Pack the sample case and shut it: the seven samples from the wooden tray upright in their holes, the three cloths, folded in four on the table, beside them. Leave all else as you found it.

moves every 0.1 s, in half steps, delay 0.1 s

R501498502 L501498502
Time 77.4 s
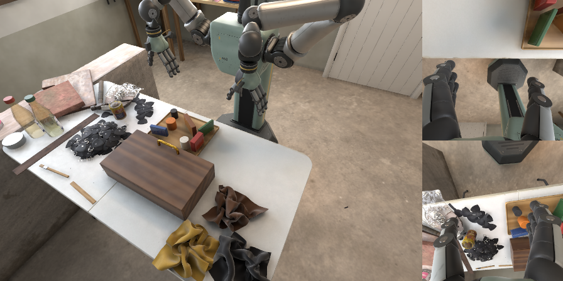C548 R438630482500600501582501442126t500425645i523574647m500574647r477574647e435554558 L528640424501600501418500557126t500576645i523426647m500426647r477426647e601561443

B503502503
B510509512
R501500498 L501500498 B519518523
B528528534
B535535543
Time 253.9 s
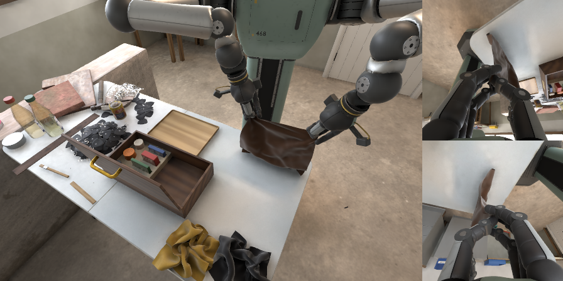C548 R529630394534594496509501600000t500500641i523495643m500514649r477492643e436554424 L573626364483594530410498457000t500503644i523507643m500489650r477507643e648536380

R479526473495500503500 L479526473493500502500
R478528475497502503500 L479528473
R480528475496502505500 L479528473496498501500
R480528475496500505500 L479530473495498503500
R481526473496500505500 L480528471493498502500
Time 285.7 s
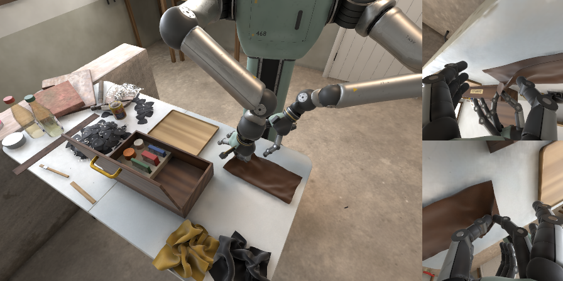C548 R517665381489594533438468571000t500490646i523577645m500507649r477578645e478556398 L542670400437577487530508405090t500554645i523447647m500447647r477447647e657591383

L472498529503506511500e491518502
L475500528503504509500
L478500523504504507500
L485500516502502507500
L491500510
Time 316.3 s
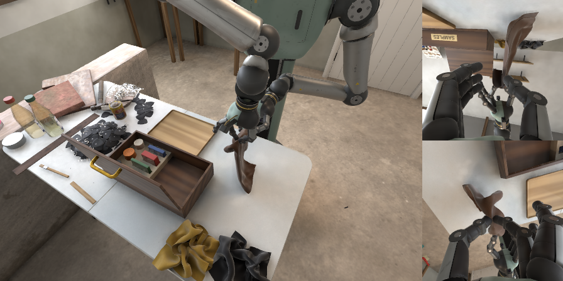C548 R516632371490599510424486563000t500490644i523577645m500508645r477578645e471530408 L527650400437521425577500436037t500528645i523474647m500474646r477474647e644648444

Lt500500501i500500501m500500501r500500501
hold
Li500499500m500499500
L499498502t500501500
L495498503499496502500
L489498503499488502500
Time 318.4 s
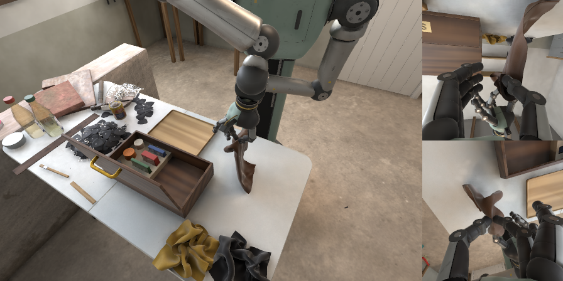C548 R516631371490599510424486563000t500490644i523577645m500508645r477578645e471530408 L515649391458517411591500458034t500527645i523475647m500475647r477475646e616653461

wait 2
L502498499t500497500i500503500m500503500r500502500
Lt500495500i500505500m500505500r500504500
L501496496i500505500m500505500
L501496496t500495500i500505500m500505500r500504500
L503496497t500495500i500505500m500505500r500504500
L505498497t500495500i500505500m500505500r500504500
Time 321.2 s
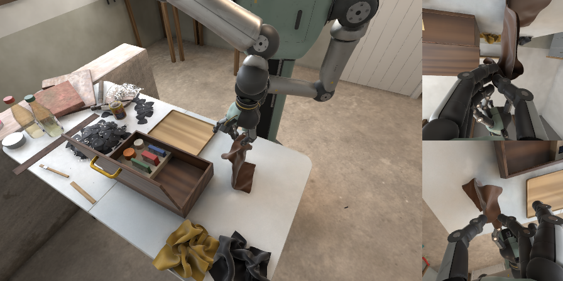C548 R516631371490599510424486563036t500473651i523577645m500527652r477576646e471530408 L518648388458518411591500458000t500509646i523501646m500492648r477498647e618653459

Rt500471494m500522495
Rt500483494m500515495
Rt500489496
hold
Rt500498499i500499500m500501499r500499500 Lt500490496i500502499m500508497r500502499
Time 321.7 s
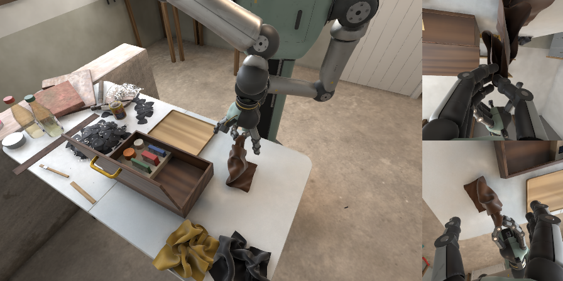C548 R516631371490599510424486563126t500427646i523574647m500571647r477574646e471530408 L518648388458518411591500458000t500509646i523501646m500492648r477498647e618653459

R502488501t500504500i500496500m500496500r500495500 L504492501t500487494i500504498m500510496r500504498
R500474500t500508500i500492500m500493500r500492500e506478508 L505480497
R490456497t500510500i500490500m500491500r500490500e509458519 L511476491500504500500
R476444495t500510499i500490499m500490499r500490499e500454527 L517474484501508498500t500488494
R458444494t500509499i500490499m500489499r500490499e485464529 L523480478502512499500
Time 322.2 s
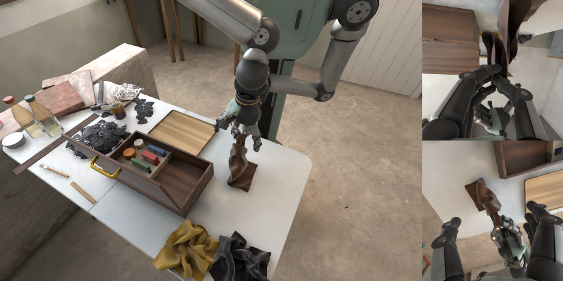C548 R515626370490599510424486563116t500432646i523566647m500566647r477566647e471525410 L519645387457518411590500457000t500508646i523505644m500491648r477501645e619653458

R443450495t500507500i500490500m500489500r500490500e472474531 L527482475502514499500
R443464502501504496500t500506500i500489500m500489500r500489500e461484532 L527482473503514497500
R457480512500510492500t500506499i500489500m500489500r500489500 L525480472503516497500
R468492517499514489500t500507499i500489500m500488500r500488500 L522478469503516497500
R473498519498518485500t500508499i500489500m500488500r500488500 L520476468503516497500
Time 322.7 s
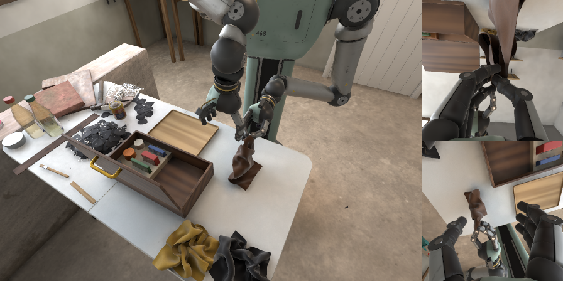C548 R502615370494599510426489566089t500442645i523550647m500549646r477550646e463519419 L525640380447521418584500446000t500507645i523505644m500490649r477501645e632651448

R475500520497522482500t500509500i500488500m500489500r500488500 L519470464502516499500
R475500520497522482500t500510500i500495500m500495500r500495500 L518468462503518497500
R477500520499520481500t500510500i500495500m500495500r500495500 L518466462503518497500
R478502518499522481500t500510500i500497500 L516466461503518497500
R478502518497522482500t500510500m500498500e442538541 L514464460503518497500
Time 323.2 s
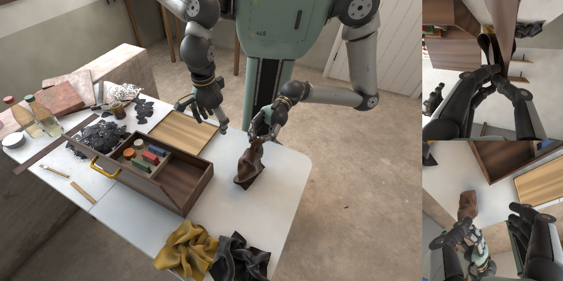C548 R495616375512599508439501579065t500454645i523538647m500537646r477537646e445525429 L530633370436525428575499433000t500507645i523505644m500490649r477501645e648643429

R480502517497522482500t500502500i500497500m500498500r500498500 L514464460503518497500
R480502517498522480500t500501500i500499500m500499500r500500501 L513466464503518497500
R483502516498522480500t500502500 L512466466503518497500
R485502514498522480500i500499500m500499500r500499500 L512466468505518497500
R488502513499520481500t500501500i500499500m500501500r500499500 L513466472505518497500
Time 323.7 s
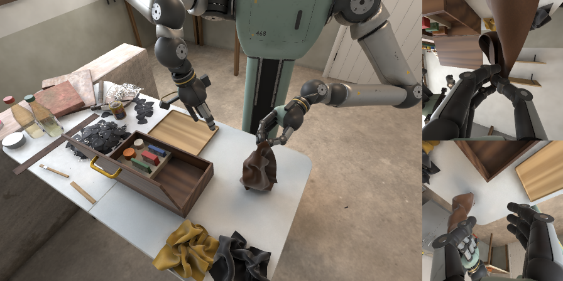C548 R490617379530595502458512590056t500460645i523535647m500534646r477535647e430534441 L534624359426529439564498423000t500507645i523505644m500490649r477501645e664622409

R490504512499520483500t500503500i500499500 L511468478506518495500
R495504511497522482500t500502500i500500499 L508470486504518495500
R498504508497522482500i500501500 L507470490500518494500
R498504506499520483500i500501500 L506472494497520489500
R501502504500514487500 L504480499497514491500
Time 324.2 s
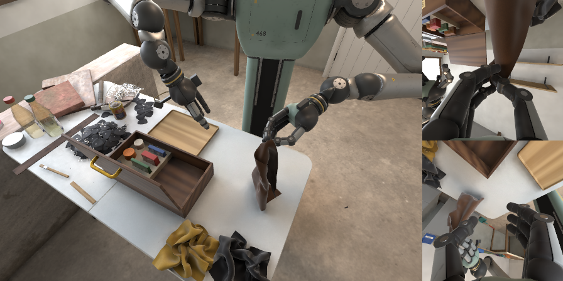C548 R488618381545589493479519596054t500463645i523534646m500535646r477534647e421544454 L536616353419534452550498414000t500507645i523505644m500490649r477501645e669607400

R501500502 L504490501499506496500
hold
hold
hold
hold
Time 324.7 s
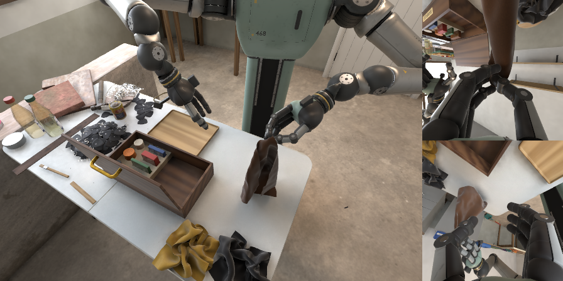C548 R488618381550586490486520597054t500463645i523535647m500535646r477534647e419547457 L537614353418537457545496411000t500507645i523505644m500490649r477501645e670603398

hold
R503498503
hold
hold
hold
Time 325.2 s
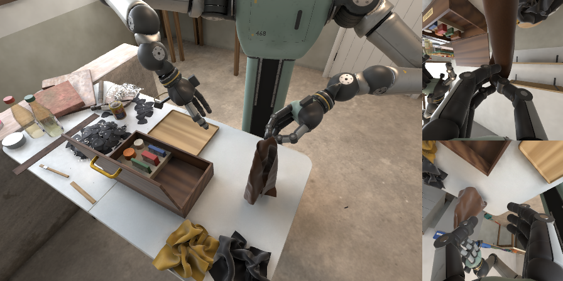C548 R489618381550586490486520597054t500463645i523535647m500535646r477534647e419547457 L537614353418537457544496411000t500507645i523505644m500490649r477501645e670603398

hold
R501502502498508493500 L502488501495510494500
R503506505498516487500 L505476497491518487500
R500508508499520483500 L506468495491520483500
R500508506497518482500 L506470500491522483500
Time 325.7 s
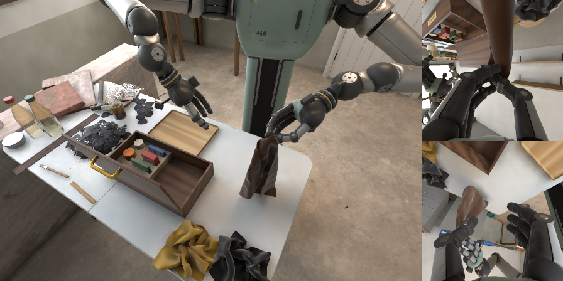C548 R489619381553584486493521598054t500463645i523535647m500535646r477534647e418549460 L537612352416539462538491408000t500506645i523505644m500490649r477501645e670600396

R502510507497518482500 L507472498490522484500
R504510507498520485500 L507472498490522484500
R506510508498520485500 L505470497491522483500m500513495
R506510508499518483500 L504470499491522483500
R505514510497518482500 L504472499490520484500
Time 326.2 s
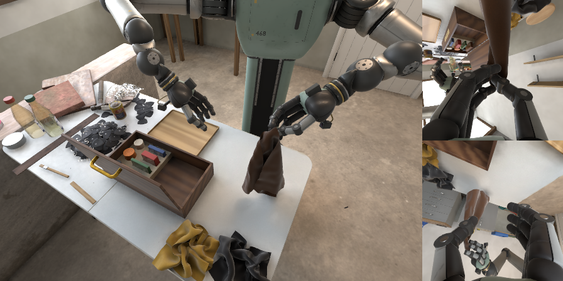C548 R490622383562575474513522597054t500463645i523535647m500535646r477534647e415557471 L538604351417549475516478404000t500506645i523505644m500490649r477501645e667590389

R505514510496520484500 L504474499490520484500
R508514509498520485500 L504472499491522483500
R508514509499518483500 L504472499491522483500
R510516509497518482500 L502472499490522484500
R510516507496520484500 L502474499490522484500
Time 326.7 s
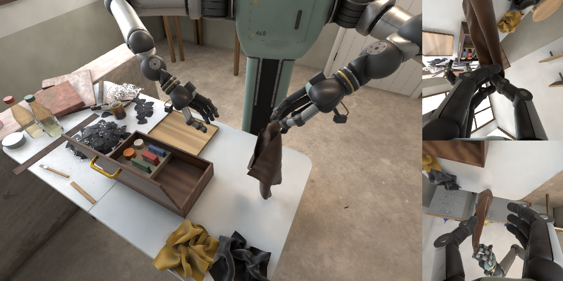C548 R492626384567564462533519592054t500463645i523535647m500535646r477534647e414564481 L539597351421560487493469405000t500506645i523505644m500489649r477501645e661581382

R510518509498518485500 L504474501490520484500e475452480
R510518509499518483500 L504472501491520483500e474440482
R514520508499520483500 L504472501489522482500e474436482
R514520508496520484500 L502474501490522484500e476436489
R514520508496518484500 L501476502490520484500e477432493
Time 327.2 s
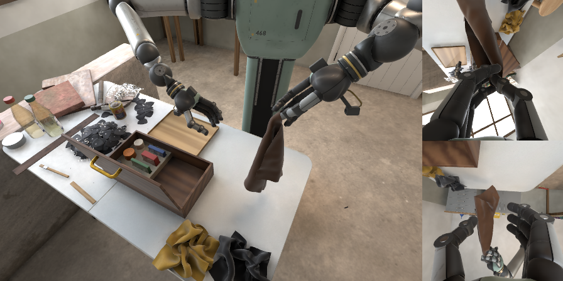C548 R494631386568553449552514584054t500463645i523535647m500535646r477534647e414568488 L540591350430571496468464412000t500506645i523505644m500489649r477501645e654567377

R515518507496518484500 L503474503490520484500e476434495
R517520507499520483500 L503476503491522483500e472436496
R519522508499520483500 L501476502491522483500e469432499
R519524506496518484500 L501476502490520484500e470432503
R519522506496518484500 L501476502490520484500e471438506
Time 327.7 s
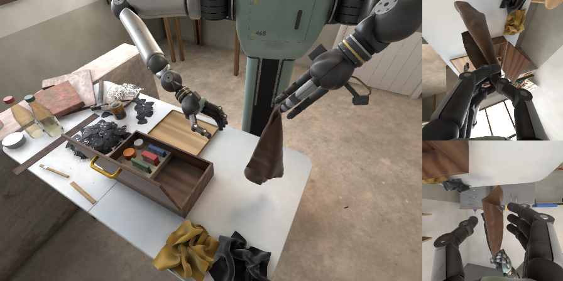C548 R498637387565542436568506573054t500463645i523535647m500535646r477534647e414571490 L540585351441581503446463424000t500506644i523505644m500489649r477501645e648549376

R517516505498516487500e499518483 L503480503491516487500e473448506
R513512504498512491500e502518488 L503486503495512490500e481458509
L503492503497506495500e488478505
L504496501498502499500
R502498501
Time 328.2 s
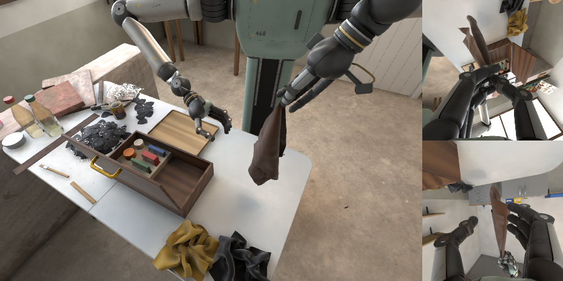C548 R502641388560534428577499564054t500463645i523535647m500535646r477534647e414574486 L541581351450587504433465434000t500505644i523505644m500489649r477501645e642536378

hold
hold
hold
hold
hold
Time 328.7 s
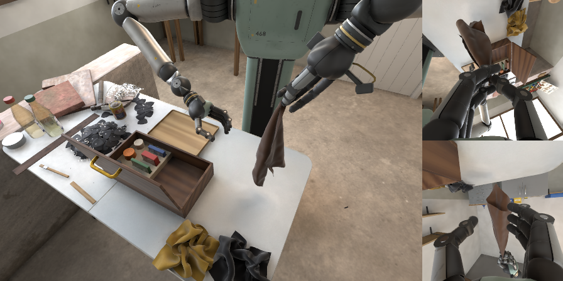C548 R502641387560534428577500564054t500463645i523535647m500535646r477534647e414574486 L541581351450587504433465435000t500505644i523505644m500489649r477501645e642536378

hold
hold
hold
hold
hold
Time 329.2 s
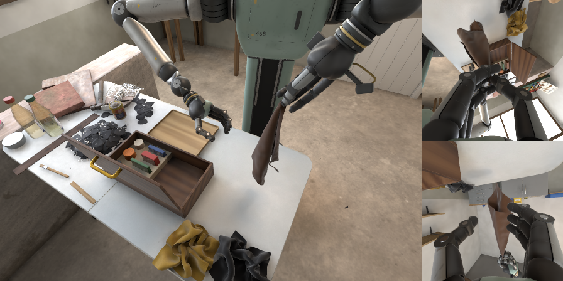C548 R502641387560534428577500564054t500463645i523535647m500535646r477534647e414574486 L541581351450587504433465435000t500505644i523505644m500489649r477501645e642536378

hold
hold
hold
hold
hold
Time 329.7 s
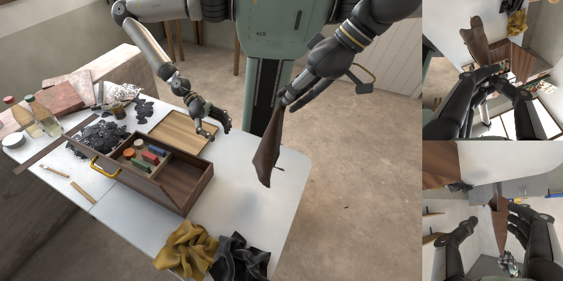C548 R502641387560534428577500564054t500463645i523535647m500535646r477534647e414574486 L541581351450587504433465435000t500505644i523505644m500489649r477501645e642536378

hold
hold
hold
hold
hold
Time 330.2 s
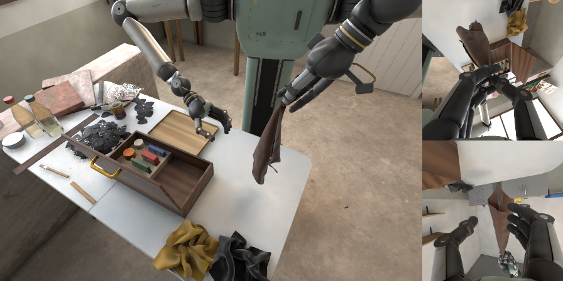C548 R502641387560534428577500564054t500463645i523535647m500535646r477534647e414574486 L541581351450587504433465435000t500505644i523505644m500489649r477501645e642536378

hold
hold
hold
hold
hold
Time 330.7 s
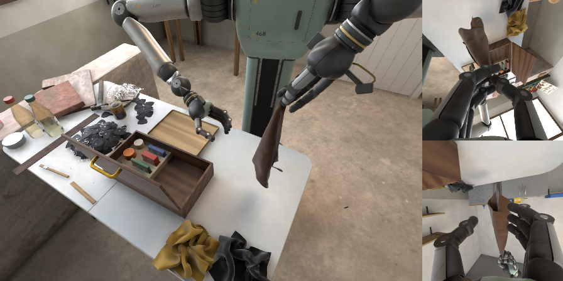C548 R502641387560534428577500564054t500463645i523535647m500535646r477534647e414574486 L541581351450587504433465435000t500505644i523505644m500489649r477501645e642536378

hold
hold
hold
hold
hold
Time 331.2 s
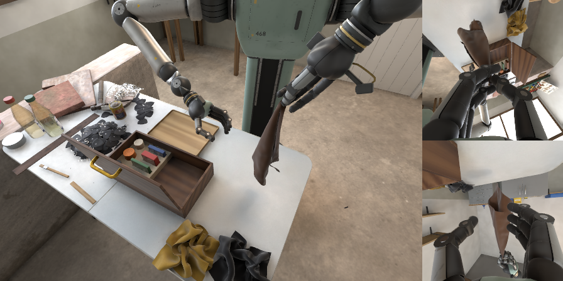C548 R502641387560534428577500564054t500463645i523535647m500535646r477534647e414574486 L541581351450587504433465435000t500505644i523505644m500489649r477501645e642536378

hold
hold
hold
hold
hold
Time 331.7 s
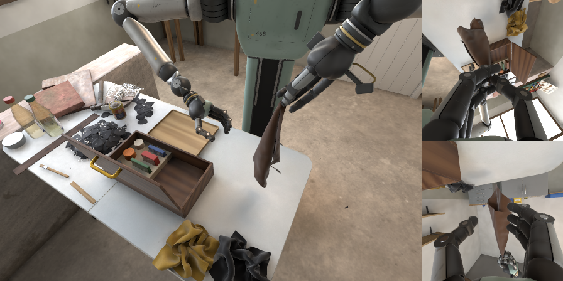C548 R502641387560534428577500564054t500463645i523535647m500535646r477534647e414574486 L541581351450587504433465435000t500505644i523505644m500489649r477501645e642536378

hold
hold
hold
hold
hold
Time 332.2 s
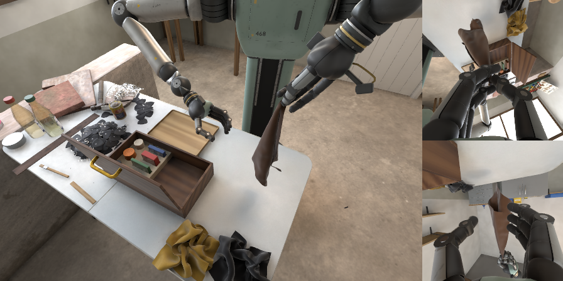C548 R502641387560534428577500564054t500463645i523535647m500535646r477534647e414574486 L541581351450587504433465435000t500505644i523505644m500489649r477501645e642536378

hold
hold
hold
hold
hold
R504498499500502500500 L503498503500494500500
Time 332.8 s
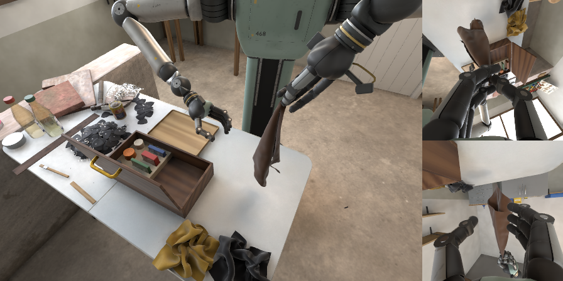C548 R502641387560534428577500564054t500463645i523535647m500535646r477534647e414574486 L541581351450587504433465435000t500505644i523505644m500489649r477501645e642536378

R507496496498504499500 L501498502500488500500e505492504
R512494493498506499500 L502500501500482500500e510484509
R515492492499508498500 L502498501500478500500e511480512
R516492490499508498500 L500498500499476502500e509482511
R516492490498508499500 L500498500499476502500
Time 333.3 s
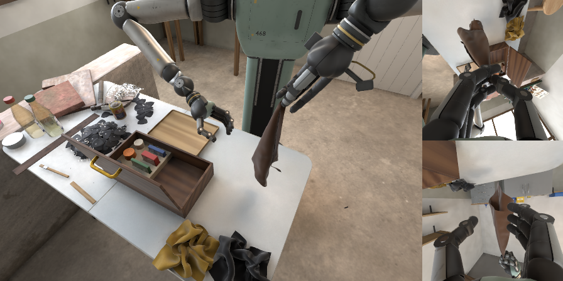C548 R504640386558533425579499561054t500463645i523535647m500535646r477534647e414575483 L541581350450587498442465427000t500506644i523505644m500489649r477501645e644534380

R516492490496508499500 L500500500500474500500
R514492490496508499500 L500498500500474500500
R514492490496508499500 L499498502500476500500
R516492490498508499500 L499498502500476500500
R516492490498508499500 L499498502500476500500
